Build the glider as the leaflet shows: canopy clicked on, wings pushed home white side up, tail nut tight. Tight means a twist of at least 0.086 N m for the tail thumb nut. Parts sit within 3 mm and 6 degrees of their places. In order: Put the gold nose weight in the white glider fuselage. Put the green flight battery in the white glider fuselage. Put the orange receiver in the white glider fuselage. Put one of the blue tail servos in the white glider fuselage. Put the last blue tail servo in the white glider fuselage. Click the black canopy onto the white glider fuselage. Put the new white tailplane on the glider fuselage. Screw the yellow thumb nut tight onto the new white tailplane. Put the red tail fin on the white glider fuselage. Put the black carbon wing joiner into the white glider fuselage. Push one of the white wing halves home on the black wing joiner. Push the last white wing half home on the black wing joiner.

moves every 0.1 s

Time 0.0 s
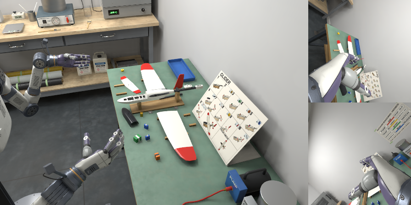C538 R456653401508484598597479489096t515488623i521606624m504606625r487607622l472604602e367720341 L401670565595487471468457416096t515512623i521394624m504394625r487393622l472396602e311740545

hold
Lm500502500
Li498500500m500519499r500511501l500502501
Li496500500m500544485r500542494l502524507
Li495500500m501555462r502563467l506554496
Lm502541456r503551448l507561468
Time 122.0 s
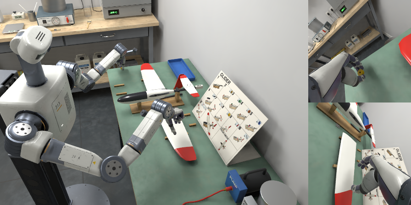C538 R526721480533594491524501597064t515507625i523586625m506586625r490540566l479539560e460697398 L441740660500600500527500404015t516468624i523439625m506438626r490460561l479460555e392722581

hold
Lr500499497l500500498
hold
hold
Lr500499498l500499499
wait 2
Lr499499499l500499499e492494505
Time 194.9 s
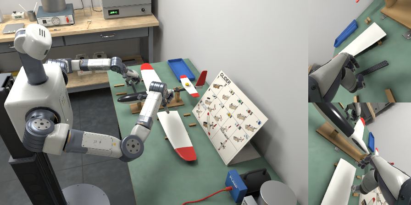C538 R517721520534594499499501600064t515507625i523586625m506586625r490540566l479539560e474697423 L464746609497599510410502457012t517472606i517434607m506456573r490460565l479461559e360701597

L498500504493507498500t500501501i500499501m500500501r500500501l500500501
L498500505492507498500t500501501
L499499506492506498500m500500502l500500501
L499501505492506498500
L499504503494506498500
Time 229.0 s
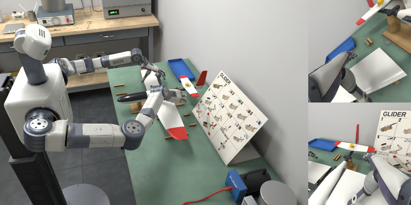C538 R523724543485582556597500525096t515472614i521621614m504622615r487622612l472616593e477685432 L498739612500600498403500475096t515528614i521379614m504378615r488378612l471382591e393702598

Rt497501500 L500516501
L500518500
L500516500
L500513500
hold
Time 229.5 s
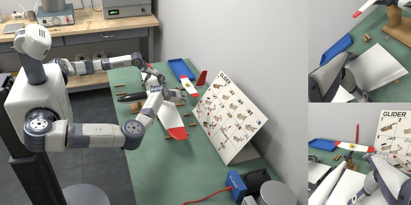C538 R523724543485582556597501525096t515472614i521621614m504622615r487622612l472616593e477685432 L498747612500600497403499474096t515528614i521379614m504378615r488378612l471382591e393704597

L501503500
hold
Lt500495503i500506504m500505504r500505504l500505505
hold
Li500506504m500505504r500506504l500505505
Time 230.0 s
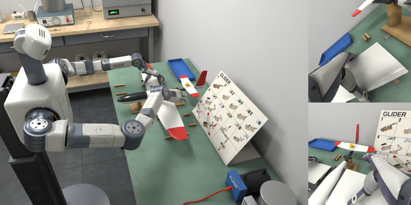C538 R523724543485582556597500525096t515472614i521621614m504622615r487622612l472616593e477685432 L498748612499600497403499474096t515525616i521383617m504382618r488381615l472386595e393704596

Li500505503m500506503r500506504l500505504
Rt498501500 Lt500503498i500501500m500506504r500506504l500505504
Li500500499m500506503r500506503
Lm500505503r500507503l501508505
Li500498499m500507503r500507502
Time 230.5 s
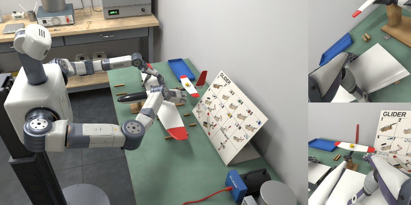C538 R523724543485582556597500525096t515472614i521621614m504622615r487622612l472616593e477685432 L498747612500600497403499474096t515527614i521384618m504388623r488391620l472395602e393704596

Li500498499r499500500
Li500498499m500507502r500498499
Lm500507502
hold
Lm500507501l499496498
Rt499500500
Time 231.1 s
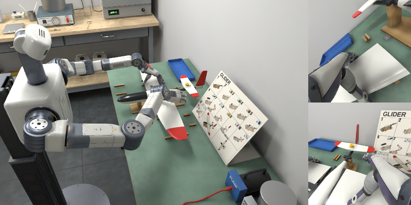C538 R523724543485582556597500525096t515472614i521621614m504622615r487622612l472616593e477685432 L498747612500600497403500474096t515527614i521382617m504392624r488390620l472396602e393704596

hold
Lt500499500m500499500
Lt500495503i500502501m500501501
Lt500490505i500505502m500503501r500501500
Lt500489505i500506503m500505501r500502501
Rt497501500 L500501501t500492503m500506501
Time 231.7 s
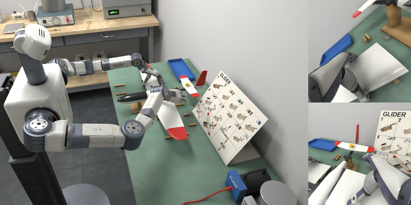C538 R523724543485582556597500525096t516472614i521621614m504622615r487622612l472616593e477685432 L498747611500600497403500474096t516520618i521386618m504391624r488389619l472394601e393704597

L500498501t499493502i500505503m500510502r500503501l500502501
L501493501t498494502i500506503r500505501
Rt497500500 L501487500t497494502l500501500
L501485500t496494502r500503501l500498499
L500487500
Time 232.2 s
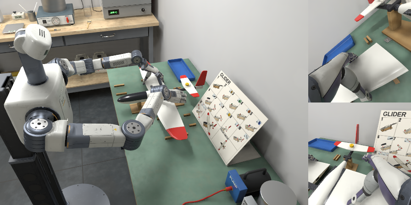C538 R523724543485582556597500525096t516472614i521621614m504622615r487622612l472616593e477685432 L498742612500600497403499474096t517520619i521386619m504392625r487390620l471395602e393703597

L500491500
hold
Rt496501500 Lt496495501r501504501l500502501
hold
hold
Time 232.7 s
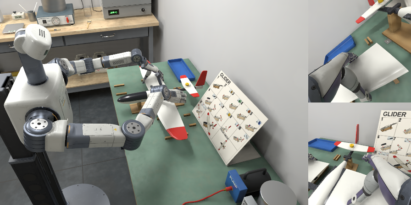C538 R523724543485582556597500526096t515473614i521621614m504622615r487622612l472616593e477685431 L498740612500600497403499474096t515520618i521387620m504392625r488390620l472396602e393702598

Ll500498499
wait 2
L497497502502499500500l501501501
Rt496500500 L492492504503498500500
L485482505506497501500
Rt496499500 L481472503510495502500
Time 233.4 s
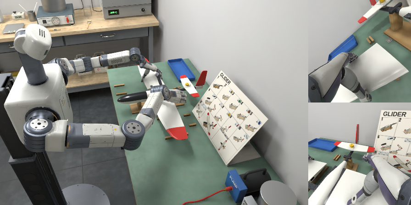C538 R523724543485582556597501525096t515472614i521621614m504622615r487622612l472616593e477685432 L494736613499600501404500471096t515520618i521387620m504392625r488390620l472395602e390699600

L482463498512494502500
L485461491512494503500
Rt496501500 L491464484512494503500
L495473480510495503500
L498490486506497502500t498495501i500504501r500504502
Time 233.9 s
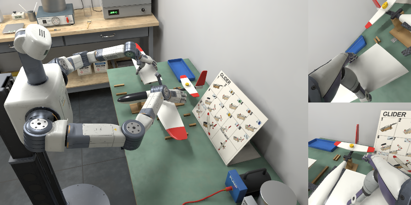C538 R523724543485582556597500525096t515471614i521621614m504622615r487622612l472617593e477685432 L487719609495598521408503462096t515520618i521387620m504392625r488390620l472395602e388693602

L500505493
Rt495501500 L500508498
Rt495502500 Lm501509502r500506502
hold
hold
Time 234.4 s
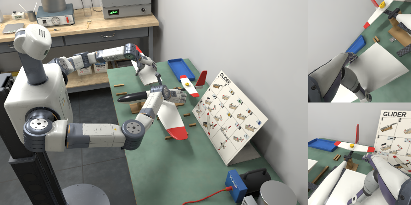C538 R523724543485582556597501526096t515473614i521621614m504622615r487622612l472617593e477685432 L487719606493597524408503461096t516521618i521388619m504393625r487391621l472395602e389694602

L501501501
hold
Rt497500500
Rt498500500
hold
Lr501506502
hold
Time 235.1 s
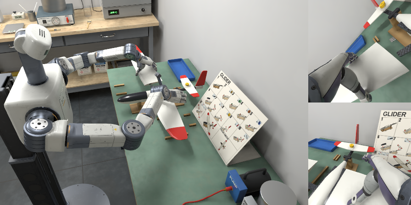C538 R523724543485582556597500525096t515472614i521621614m504622615r487622612l472617593e477685432 L487719607493597524408503461096t516521618i521388619m504393625r487392621l472395602e389694602

L501500499501501500500
L502499498503501500500
L502499497504501500500t497494502r500507502
L502499496504501501500
L502499495
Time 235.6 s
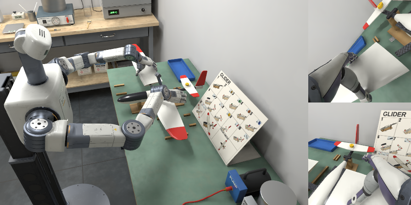C538 R523724543485582556597500525096t515472614i521621614m504622615r487622612l472617593e477685432 L487719605493596529407505462096t516521618i521388619m504393626r488392621l472395602e390694602

L503500495501500500500
L503502496
L502502499
L502502500
L502502500
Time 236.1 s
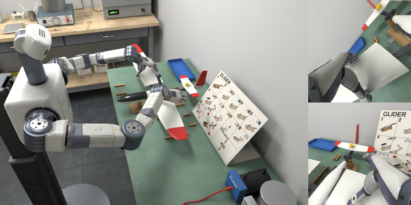C538 R523724543485582556597500525096t515472614i521621614m504622615r487622612l472617593e477685432 L488719604493595529408505462096t516521618i521388619m504393626r487392621l472395602e391695601

L503503500
L503503501500501500500
L504504501498502499500
L504505501495503498500
Rt497501500 L504506501494504498500
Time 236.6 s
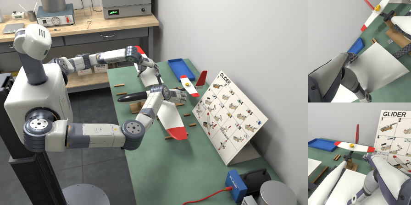C538 R523724543485582556597500525096t515472614i521621614m504622615r487622612l472617593e477685432 L490721604496596526406505465096t515522618i521388619m504393626r487392621l472395602e391696601

L504506501494504498500
L504506501494503498500
L504507501494503498500
Rt497501500 L505506502494504498500
L505506502494504498500
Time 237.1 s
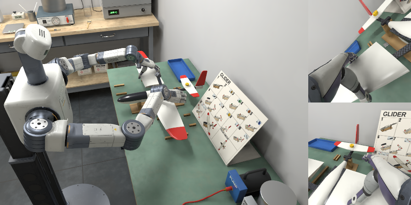C538 R523724543485582556597500525096t515472614i521621614m504622615r487622612l472617592e477685432 L492724604501599515404505472096t515522618i521388619m504393626r488392621l472395602e388696601

L504506502494504498500
L504506502495503498500
L503504501496503498500
L502503500497502498500
Rt497500500 L501501500498501499500
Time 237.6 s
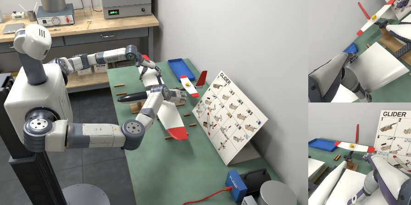C538 R523724543485582556597501525096t515472614i521621614m504622615r487622612l472617592e477685432 L494727604505600506403506477096t515522618i521388619m504393626r488392621l472395602e387696601

L500500499
hold
hold
hold
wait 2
L502499496501500501500
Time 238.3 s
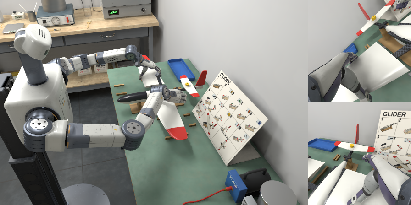C538 R523724543485582556597500525096t515472614i521621614m504622615r487622612l472617592e477685432 L494727604505600505403506478096t516522618i521388619m504394626r487392621l472395602e387696601

L503498491502500502500
L504499487
Rt496501500 L505501486
L506501485
L506500485500501500500
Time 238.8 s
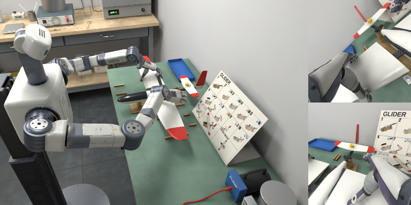C538 R523724543485582556597500525096t515472614i521621614m504622615r487622612l472617592e477685432 L496726598504600507403505478096t515522618i521388619m504394626r487392621l472395602e390699600

L505500486
L504501489
L503500492
L502500494
hold
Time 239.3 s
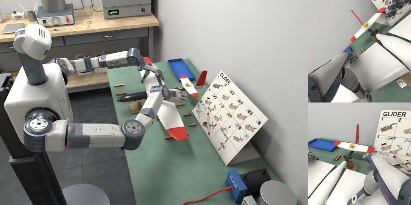C538 R523724543485582556597501525096t515472614i521621614m504622615r487622612l472617592e477685432 L497726592504600507403505478096t515522618i521388619m504394626r487392621l472395602e393700599

Rt497500500
Li500504502m500508501r502506502
hold
hold
Rt497501500
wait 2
R501497500 Lt499496502i500502501m501504501r501503501
R500489497 L501501498t501500500i500501500m500501500r500501500
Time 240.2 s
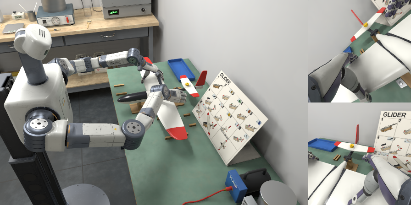C538 R523723543485582555597500525096t512473614i521621614m504622615r487622612l472617592e477685432 L497726592504600507403505478096t515522618i521388620m503393626r487391622l472395602e393700599

R496481484499500498500t499500500 Lt500502499i500498498m500498499r500498499l500498498
R491476470499500498500t503499500 L500499498t500504498i500496497m500496498r500496498l500496497
R486474460498499497500e508488456 L499493499t500507495i500490493m500489492r500488492l500489491
R483473457497499495500e507483455 L495485502t499507495i500491495m501489492r501491493l500490492
R480472458495498494500t501500500 L483478510t499502498i500496498m501489492r500493494l499492493e483481511
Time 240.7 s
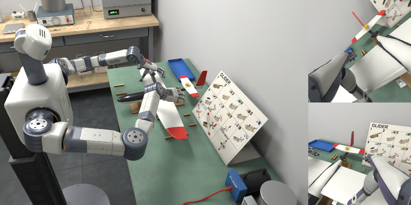C538 R517710525491584553597495526096t515472614i521621614m504622615r487622612l472617592e480680414 L496722592504600507402505479096t514530613i521378613m504382618r488381614l472385594e393699599

R477472460494498493500 L471474517500500499500t500499500m501494496r500496497l500497497
R474471461493498491500 L463472522500501498500t501498501m500498499
R474472463493498491500 L462473521500501498500r500498499
R481479472494498493500 L470479515500501499500l500500501e460433512
R487488482496498495500 L482487508500502499500e472417506
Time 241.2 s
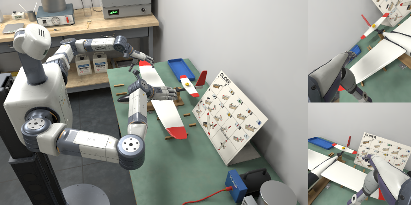C538 R506697507502590544594483529096t515472614i521621614m504622615r487622612l472617592e480671396 L479709602507599508402508480096t515528614i521379614m504378616r488378612l472383592e372675607

R491492487497498496500 L488490507l500499500e482410498
R492493487497499496500 L487491507499501499500l500499499e487424491
R491492487497499496500 L485490508e487450489
R489494488497499496500 L479487511499501498500e481462487
R489497489497499496500 L469482517500502496500e471459481
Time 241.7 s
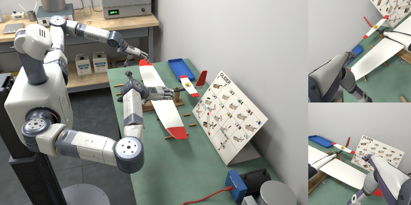C538 R502693501508591540592478532096t515472614i521621614m504622615r487622612l472617592e479667390 L472705605509599507402510482096t515528614i521379614m504378616r488378612l472382592e363640603

R491500491497499497500 L460478522500502495500e460463476
R495501494 L456477522499503495500
L455479522499503495500
R500500501500500500500 L457484522499504494500
L462491519499504495500
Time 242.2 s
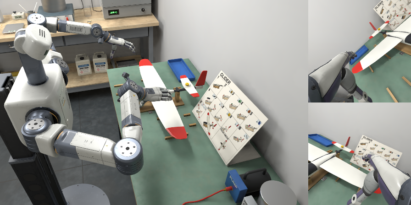C538 R500693498510592538591476533096t515472614i521621614m504622615r487622612l472617592e478667389 L450693617520598506403521487096t515528614i521379614m504378616r488378612l472382592e339633592

L474500512499503496500
L486504506
L496503502500501500500
L500501501
hold
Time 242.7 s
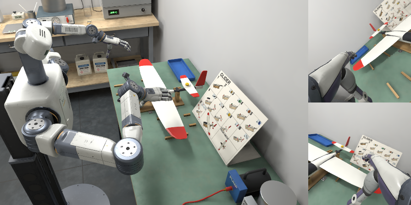C538 R500694498510592538591476533096t515472614i521621614m504622615r487622612l472617592e478667389 L443694620524597504403524490096t515528614i521379614m504378616r488378612l472382592e332639590

hold
hold
hold
hold
R498497504499498500500t500506504i500490507m500489507r500489507l500489509
R494494509497494500500t500512507i500489507m500487508r500487508l500488509
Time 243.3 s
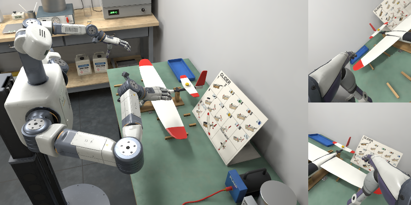C538 R499693499509592537591477535096t515475616i521617618m504617619r487617616l472612597e479666389 L443694620524597504403524490096t515528614i521379614m504378616r488378612l472382592e332639590

R490495516495490499500i500488508m500487508r500487508l500489508
R487498521493486499500t500508504i500489506m500488504r500488504l501488507
R485501524492484498500t500504502i500488504m500488502r500489502l500492504e504487522
R484503526492483498500t500504502i500487502m500489501r500489501l500494503
R484504525492483497500t500509503i500489500m500487500r500487500l500491504
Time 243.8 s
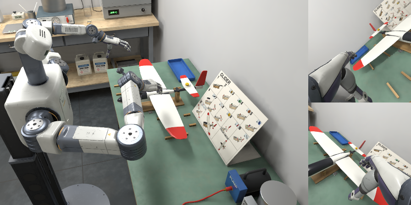C538 R491693511503597526577481561096t515487622i521597625m504598625r487598622l473595607e481661399 L442694620524597504403524490096t515528614i521379614m504378616r488378612l472382592e332639590

R484505525492483497500t500509502i500489500m500488500r500488500
R484506525492483496500t500509502i500495500m500495500r500495500l500496501
R484507525493483496500t500512500i500495500m500496500r500497500
R484508524493484495500t500504501i500498500m500499500
R485508523494484495500t500508501i500495500m500497500
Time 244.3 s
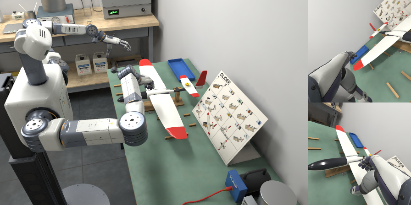C538 R483697523505599513552486584072t515501625i521588625m504588625r487588621l473589609e481658413 L442694620524597504403524490096t515528614i521379614m504378616r488378612l472382592e332639590

R485509523494483494500t500504500i500499500m500499500e499496523
R485510523494483494500t500502499e498496525
R486510522494483494500t500500499e497496526
R486511522495483494500
R486511521496483493500t500502500
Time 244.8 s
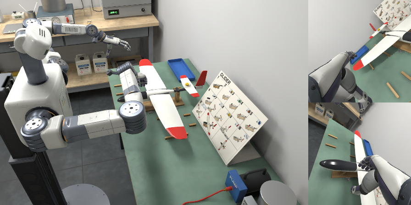C538 R476702535514599505522492597068t515504624i521587625m504587625r487588621l473590609e480657426 L442694620524597504403524490096t515528614i521379614m504378616r488378612l472382592e332639590

R486513521496483492500
R488513520497484492500t500502500
R489514519497484492500
R489516518497483492500
R490517517498483492500
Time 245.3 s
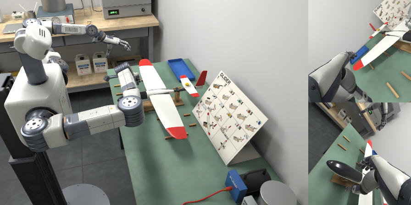C538 R470710545527596505490498599066t515506624i521587625m504587625r487588621l473590609e478659438 L442694620524597504403524490096t515528614i521379614m504378616r488378612l472382592e332639590

R493521514499485493500e496514514
R496524511499487494500e497523510 Le500500500
R499524507500492496500e498524505
R501523503e498525503
R502521500e498528500
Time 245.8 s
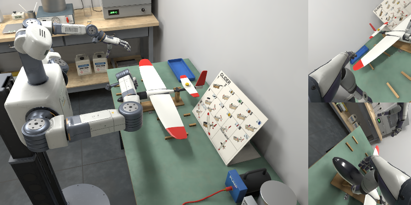C538 R469722550533594509475500597066t515506624i521587625m504587625r487588621l473590609e476670442 L442693620524597504403524490096t515528614i521379614m504378616r488378612l472382592e332639590

R502516500e498520500
R502509500e499509500
hold
hold
Rt500505500i500495500m500495500r500495500l500493501
hold
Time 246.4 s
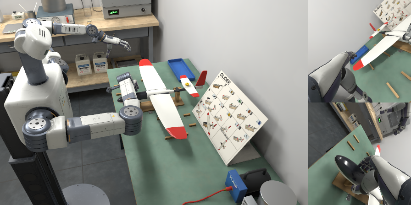C538 R469725550533594509475500597064t515507624i521586625m504586625r487587621l473588609e475675442 L442694620524597504403524490096t515528614i521379614m504378616r488378612l472382592e332639590

Rt500505500i500495500m500495500r500495500l500494500
Rt500505500i500495500m500495500r500495500l500496500
Ri500495500m500495500r500495500l500496500
Rt500504500i500495500m500495500r500495500l500495500
Rt500504500i500495500m500495500r500495500l500496500
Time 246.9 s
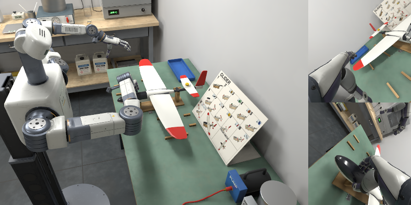C538 R469725550533594509475500597050t515514624i521578625m504578625r487579621l473580609e475675442 L442694620524597504403524490096t515528614i521379614m504378616r488378612l472382592e332639590

Rt500504500i500501500m500495500r500495500l500496500
Rt499500500i500499500m499500500r500495500l500497500
R500501499t500507499i500496499m500499499
Rt501513498i500492499m500497499
Rt502517497i500491499m500495499r500498500
hold
Rt501517497i500489499m500493499r500497499l500498500
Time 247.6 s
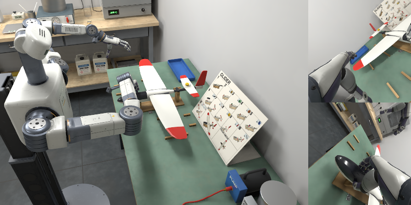C538 R469725550533594509475500597044t515517624i521577625m504576625r487573621l473573609e475675442 L442694620524597504403524490096t515528614i521379614m504378616r488378612l472382592e332639590

hold
hold
R500500500
R500499500
R500498500
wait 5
Rt501509499i500495499m500497499r500499500
Rt500501500i500501500m500500501r500501500
Rt500498500i500502500m500502500r500502500l500502500
Rt500496500i500504500m500504500r500505500l500505500
Rt500490500i500510500m500511499r500513500l500514500
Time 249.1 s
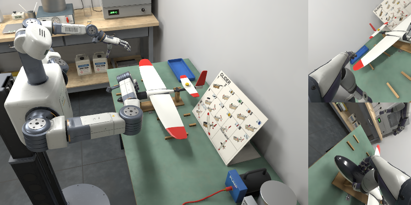C538 R469724550533594509475500597049t515515624i521579626m504578626r487575621l473575609e475675442 L442694620524597504403524490096t515528614i521379614m504378616r488378612l472382592e332639590

Rt500490500i500510500m500511500r500514500l500516499
R500500500
Rm500502500r500504500
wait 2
Rt500501500
hold
R500496500
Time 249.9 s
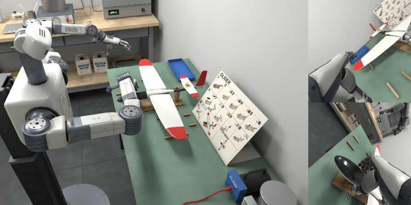C538 R469724550533594509475500597068t515505624i521589626m504588626r487589621l473590608e475675442 L442694620524597504403524490096t515528614i521379614m504378616r488378612l472382592e332639590

R500489500
R499477494500501500500t500488500i500512500m500512500r500512500l499510496
R496466485502504501500t500484499i500516499m500516499r500513500l499513495
R493460475503507501500
R491460466504510502500r500507500
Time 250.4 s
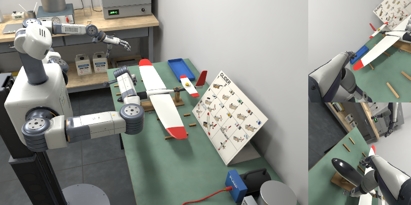C538 R468711544533594509480497598096t515491624i521604625m504603625r487601621l472602604e478669436 L442694620524597504403524490096t515528614i521379614m504378616r488378612l472382592e332639590

R490463460505511502500m500502500
R489466458505512502500
R488469456505513502500e505485465
R488472455506513502500e503485464
R490481461505511501500e501491471
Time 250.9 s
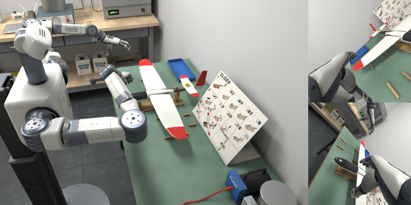C538 R462693522533594513502486599096t515490623i521605625m504605625r487605622l472602604e482661417 L442694620524597504403524490096t515528614i521379614m504378616r488378612l472382592e332639590

R493492472503508501500
R496500485501505501500
R498502494
hold
hold
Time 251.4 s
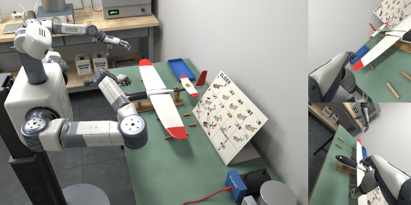C538 R460691514533594513511483598096t515490623i521605625m504605625r487605622l472602604e482661411 L443694620524597504403524490096t515528614i521379614m504378616r488378612l472382592e332639590

hold
hold
hold
hold
hold
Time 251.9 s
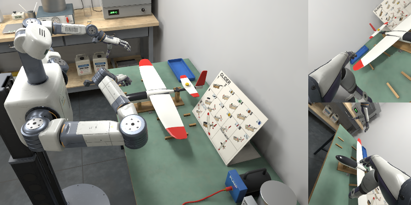C538 R460691514533594513510483598096t515490623i521605625m504605625r487605622l472602604e482661411 L442694620524597504403524490096t515528614i521379614m504378616r488378612l472382592e332639590

hold
hold
